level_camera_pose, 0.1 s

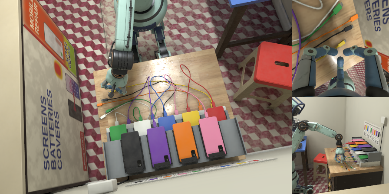R -219 1013 342, -30 95 -10, -69 -15 71, 16, tips 0 -16 133, 14 8 133, -14 8 132. Base. Camera 1054, -7 96 28, 100 7 0
R445753336470595490431485571016t500500500i500500500m500500500 B500500500

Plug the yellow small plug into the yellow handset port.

R445757335470595490430485570016
